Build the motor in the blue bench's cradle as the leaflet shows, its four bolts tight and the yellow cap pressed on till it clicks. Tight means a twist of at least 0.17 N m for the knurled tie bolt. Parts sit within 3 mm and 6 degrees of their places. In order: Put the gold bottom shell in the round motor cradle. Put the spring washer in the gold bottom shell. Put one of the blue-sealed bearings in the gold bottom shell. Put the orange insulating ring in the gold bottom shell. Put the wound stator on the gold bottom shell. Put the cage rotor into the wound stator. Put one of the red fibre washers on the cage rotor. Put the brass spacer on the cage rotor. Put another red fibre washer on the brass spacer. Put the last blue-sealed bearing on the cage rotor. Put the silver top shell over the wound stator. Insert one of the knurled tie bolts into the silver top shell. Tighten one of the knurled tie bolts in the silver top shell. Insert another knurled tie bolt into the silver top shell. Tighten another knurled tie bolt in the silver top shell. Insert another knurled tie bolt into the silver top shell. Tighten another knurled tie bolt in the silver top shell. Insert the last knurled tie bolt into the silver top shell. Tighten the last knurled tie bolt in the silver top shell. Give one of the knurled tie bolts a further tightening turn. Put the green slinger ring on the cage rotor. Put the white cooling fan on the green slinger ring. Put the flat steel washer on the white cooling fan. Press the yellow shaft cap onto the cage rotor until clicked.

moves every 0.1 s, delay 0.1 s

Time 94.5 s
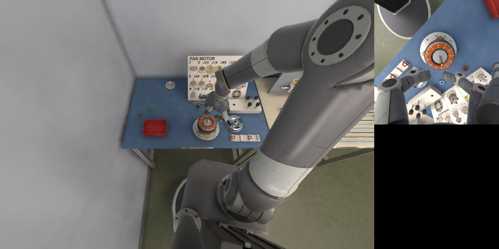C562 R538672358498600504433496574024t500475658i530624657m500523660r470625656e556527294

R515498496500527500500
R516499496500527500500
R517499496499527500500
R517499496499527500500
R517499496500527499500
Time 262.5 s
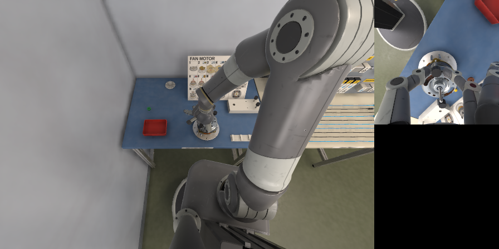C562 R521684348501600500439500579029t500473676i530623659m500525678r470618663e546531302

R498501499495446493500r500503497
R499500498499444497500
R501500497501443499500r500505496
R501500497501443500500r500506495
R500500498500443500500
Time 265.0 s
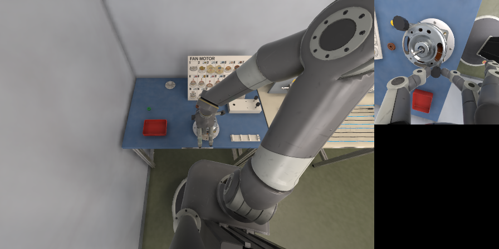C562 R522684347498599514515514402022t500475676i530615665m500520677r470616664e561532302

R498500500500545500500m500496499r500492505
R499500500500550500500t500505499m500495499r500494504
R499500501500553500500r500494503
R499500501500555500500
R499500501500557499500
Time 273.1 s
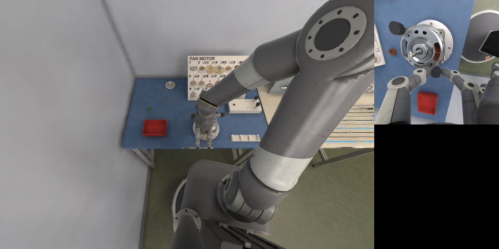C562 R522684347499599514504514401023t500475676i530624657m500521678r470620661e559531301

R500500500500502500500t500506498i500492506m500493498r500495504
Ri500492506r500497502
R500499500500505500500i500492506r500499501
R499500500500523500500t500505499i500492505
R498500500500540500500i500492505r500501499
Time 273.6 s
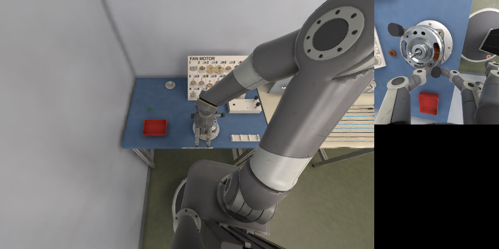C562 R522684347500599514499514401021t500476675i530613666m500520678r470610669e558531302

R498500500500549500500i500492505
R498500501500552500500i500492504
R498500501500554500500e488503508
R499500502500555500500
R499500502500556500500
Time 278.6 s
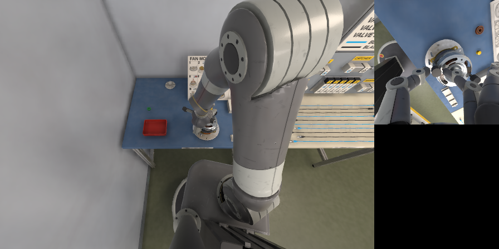C562 R522684348509599514548483586028t500473676i530623659m500525678r470618663e528528293

R501500500500465500500i500503497
R501500500500468501500i500503497
R501500500500469501500
R500500501495469498500i500501499
R499501502488469494500
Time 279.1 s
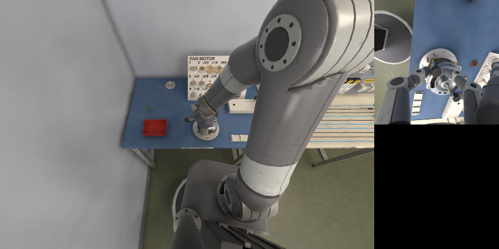C562 R522684348497599517482483597029t500473676i530624658m500525678r470625657e541527295

R498502503484469492500
R498501503486463491500
R498501501489454490500
R498500499494447492500
R498500499498444496500
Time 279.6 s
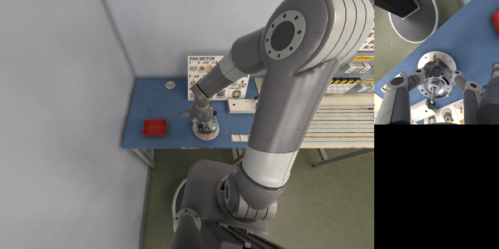C562 R521684348508600495418510557029t500473676i530625657m500525678r470625657e546533307

R500500498500443499500e505498496
R501500497501443500500
R501500498501443500500
R500500498500443500500
R501500498500445500500
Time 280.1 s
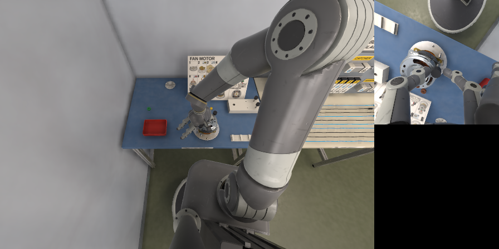C562 R521685348512599507413513453029t500473676i530625657m500525678r470625657e549532305

R503500498501447500500
R502500499501450500500
R501499500500453500500
R502500500500457500500
R502500500500472500500
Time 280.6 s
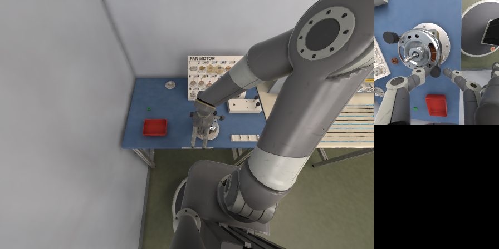C562 R521684347501599514493514401029t500473676i530625657m500525678r470625657e558531302

R500500500500489500500
hold
hold
Rt500503500m500498500
R501500500500501501500t500505500m500496500
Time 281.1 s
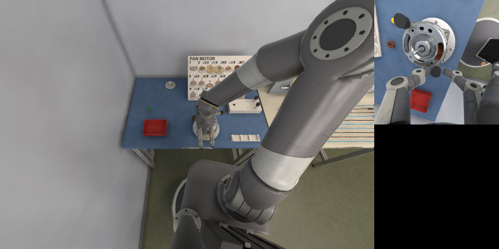C562 R522684347498599514518514403029t500473676i530625657m500525678r470625657e562532302

R500500500500502500500t500505500
Rt500499500m500496501
R500500499500501500500t500499499m500496500
Rm500495500
R501500500500501500500t500507498i500499501m500494498r500499500
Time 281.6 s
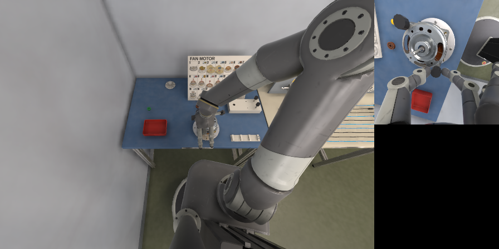C562 R522684347498599514516514402024t500474676i530625657m500521678r470625657e561532302

R500500500500502500500t500515495i500494505m500484493r500496503
Rt500522492i500493506m500473487r500493506
R500499500500503500500t500523491i500492506m500471485r500493506
R500499500500515500500i500492506m500471486r500494504
R499499500500528500500i500492506r500495504
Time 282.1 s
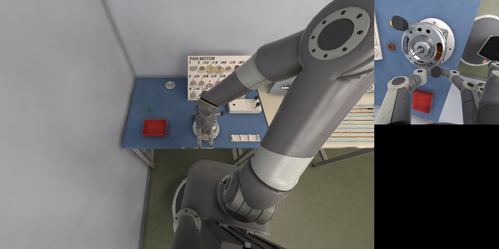C562 R522685347498599514513514402019t500476675i530618662m500519677r470615665e561532302

R499499499500535500500i500492505r500497502
R499499500500538500500i500492505r500499500
R499499500500539500500i500492505
R499499500500537500500t500521492i500492505r500497502e490501503
R499499500500523500500i500492505r500494504
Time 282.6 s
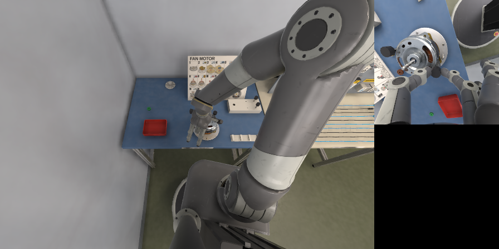C562 R521685347507599512451513414018t500477675i530606670m500519677r470608670e552531303

Ri500493504
R501499499501501500500r500498501
hold
hold
R500499499500521500500r500499501
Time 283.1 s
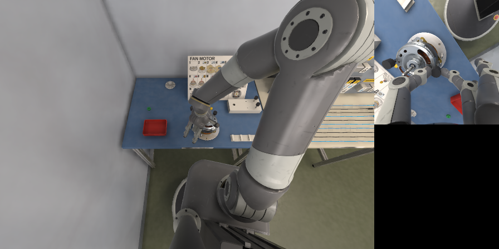C562 R521685348509599510435514425018t500477676i530597676m500519677r470603673e551532303

R500499500500538499500
R499499500500528499500
Ri500499500r500503498
hold
hold
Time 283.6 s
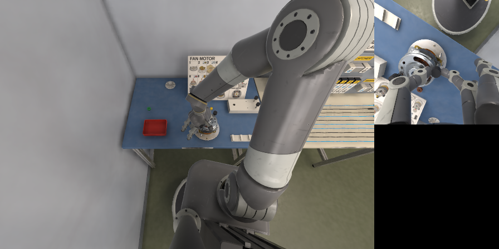C562 R521685347512599506412514454018t500477676i530596676m500519677r470603673e548532305

R500499500501521500500i500499500r500500499
R500499501501538500500
R499499501500528500500r500497502
R500499500r500494503
hold
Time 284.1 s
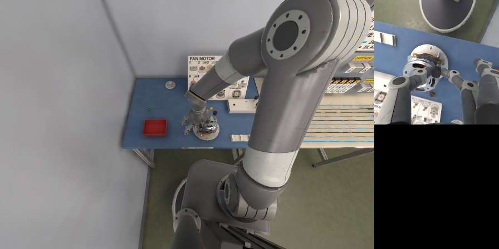C562 R521685348513599502402514487018t500477676i530595676m500519677r470604672e547533306

Rr500497501
Rr500497501
Rr500496501
R501499499500503499500
R501499499500514499500
R501499500500524500500
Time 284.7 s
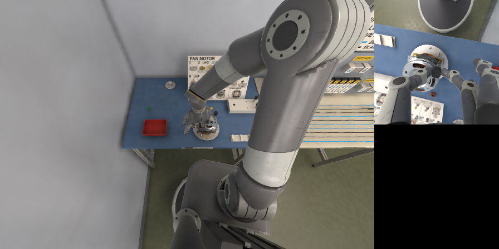C562 R521685348513599501401514489018t500477676i530595676m500519677r470595676e547533306

R501499500501518500500
R501499502501507499500
hold
hold
Rt500515494m500477490
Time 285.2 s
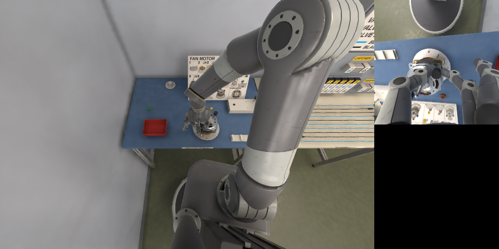C562 R521685348514599498402514513018t500478675i530595676m500519677r470595676e546533307

R501499502500499500500t500505498m500492497
Rt500499500m500501500
R501500502501497500500t500498500m500501500
R500500502501486500500t500496500m500502500
R499500501500473500500m500502500
R500500500500467500500t500497500i500502499r500502499
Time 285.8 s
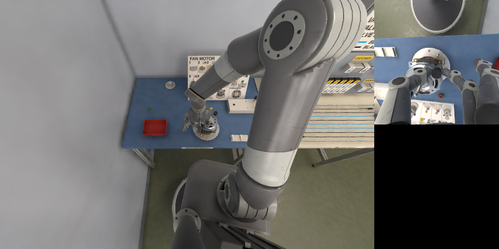C562 R521684348513599499401513508023t500476676i530595676m500522678r470595676e546533307

R500500499500469500500
R500499499501481500500i500512494m500501500r500512494
R500499500501493500500i500520489m500501500r500519489
Ri500520488r500517490
Ri500516489r500513491
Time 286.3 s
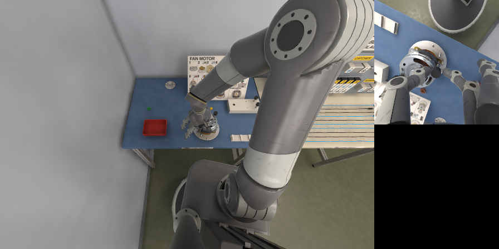C562 R521684348512599505408514462028t500473676i530602673m500524678r470602672e548532305

Ri500510492r500510493
Ri500506494r500508494
Rt500504500i500504496m500496500r500507495
R500500500500501500500t500505500m500495500
Rm500495500
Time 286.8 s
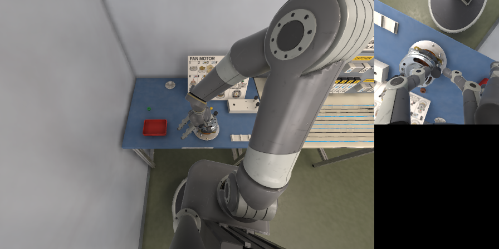C562 R521684348512599506409514462027t500473676i530623658m500524678r470623659e548532305

R500500500500501500500t500499500m500495500
Rt500504499i500499501m500493498
R500500500500501500500t500512496i500495504m500482493r500496503
Rt500521492i500493506m500472487r500492506
R500500500500501500500t500521491i500492506m500470485r500492506
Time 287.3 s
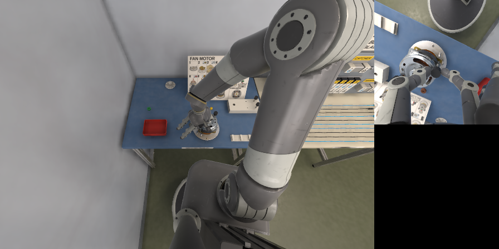C562 R521684348513599505408514464021t500476676i530623658m500520678r470623658e547532305

Rt500521491i500492506m500469485r500492506
R500500500500501500500i500492506r500492506
R500500500500503500500i500492505r500492505
R499500501500512499500i500492505r500492505
R499500502500520499500i500492505r500492505
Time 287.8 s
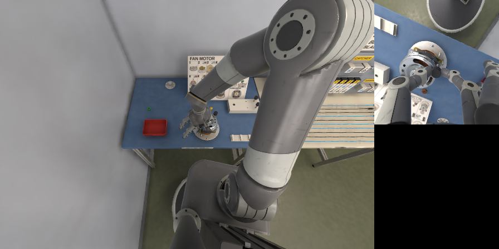C562 R521684348512599505407513467018t500477675i530611667m500519678r470611668e547532305

R499499502500515500500i500492505r500492505
Ri500492504m500470486r500492505
Ri500492504r500493504
hold
hold
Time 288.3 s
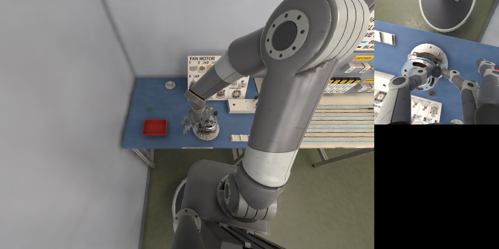C562 R520684348513599502402513485018t500477675i530599674m500519677r470599675e547533306

R500500500500515500500
R500500501500526499500
R500500500500519499500
hold
hold
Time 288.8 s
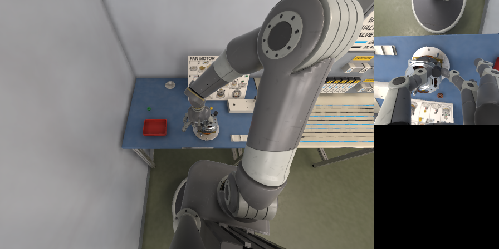C562 R520684349514599498401514508018t500477675i530596676m500519677r470597676e546534307

Rt500516494i500499500m500477490
Rt500505498m500492497
Rt500499500i500501500m500501500
Rt500498500i500501500m500502500
Rt500497500m500503500
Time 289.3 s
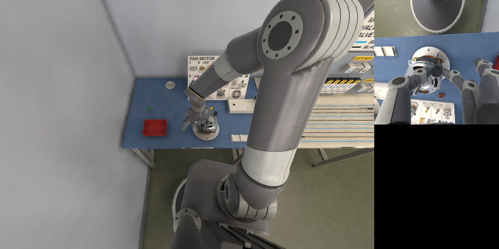C562 R520684349514599499401514509022t500475676i530596676m500521678r470597676e546534307

R500500500500501500500t500496500m500503500
Rt500495500i500514492m500506500r500513492
Rt500497500i500519489m500504500r500517490
Ri500520488m500503500r500516490
Ri500514490r500515489
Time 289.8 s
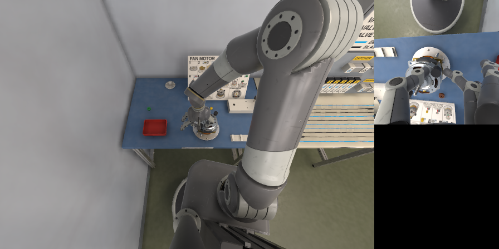C562 R520684349514599498401514510033t500470676i530611668m500527678r470610668e546534307

R500499500i500510492r500512491
R500494500r500509493
R500490500
R500488499i500505496r500501499
R500488500i500504496
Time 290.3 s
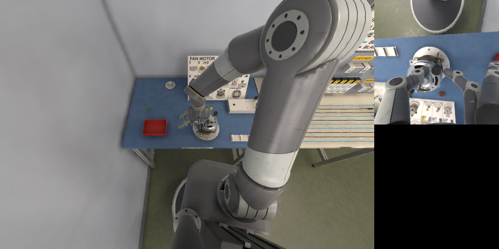C562 R520682349514599499401514510033t500470676i530621660m500527678r470624658e546533305

R500493500i500503497
Rr500503498
hold
Rr500502498
R502498500t500499500m500501500
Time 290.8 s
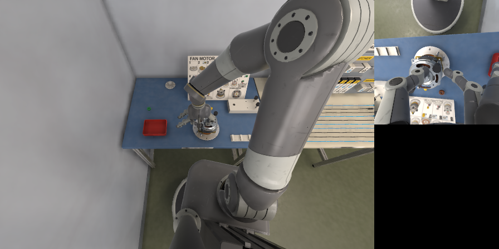C562 R520679348514599498401514510033t500470676i530625657m500527678r470624658e546531303

R509492499500498501500
R519487500500495502500
R534488504500494502500
R546492508500494503500
R551496512500494503500
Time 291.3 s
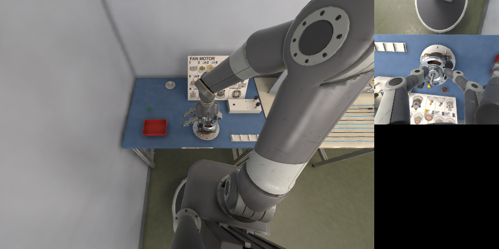C562 R531674350511599500401511502035t500470676i530625657m500528678r470625657e551528297

R552498515500494502500
R552499517500495501500e526504501
R551499519500496501500
R551499521500496502500
R549499521500495502500
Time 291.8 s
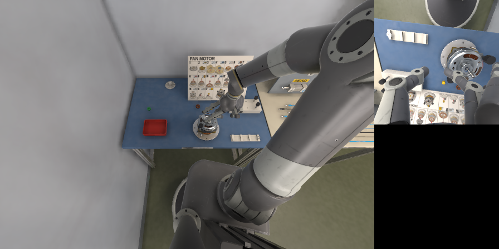C562 R559673359506600500401506492035t500470676i530625657m500528678r470625657e565529295

R549500522500496501500
R549500523500496501500
R548501524500496501500
R548501525501496501500
R547502526501496501500
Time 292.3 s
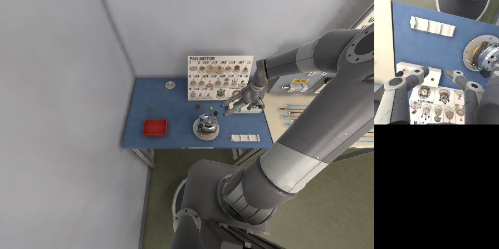C562 R586674372503600500401502484035t500470676i530625657m500528678r470625657e580536299

R547502527500496501500
R546503528500496501500
R544505530500497500500
R540508530500498500500
R533512529501498500500
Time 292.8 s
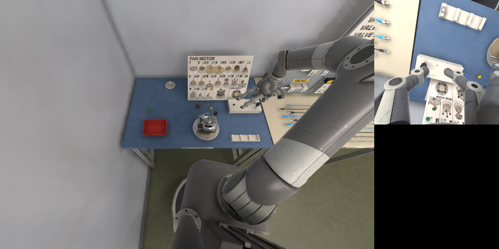C562 R611675388500600499403500477035t500470676i530625657m500528678r470625657e594549307

R521515521
R510516512
R502510505
R499503502
hold
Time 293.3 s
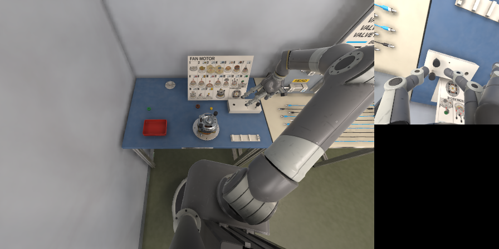C562 R620682395500600500403499475035t500470676i530625657m500528678r470625657e600560314

hold
hold
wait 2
R500511500
R500522500
R500526500
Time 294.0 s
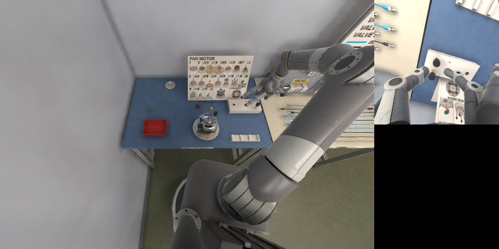C562 R620684396500600500403500475035t500470676i530625657m500528678r470625657e600561315

R500524500
R499519500
R500512500
R500506500
hold
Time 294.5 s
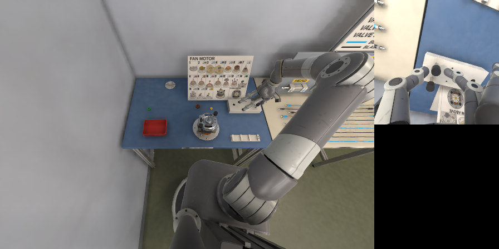C562 R619695396500600500403500475035t500470676i530625657m500528678r470625657e602567318

hold
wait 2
Rt500505500m500496500
hold
Rt500505500m500496500
Rt500505500m500496500
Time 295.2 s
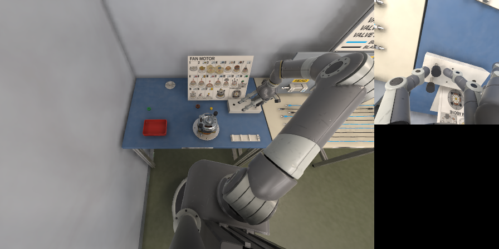C562 R619696396500600500403500475030t500472676i530625657m500526678r470625657e602567318

Rt500504500m500496500
Rt500501500m500499500
Rt500506498i500497502m500492497r500498502
Rt500512496i500493506m500481493r500493506
Rt500517493i500493506m500474489
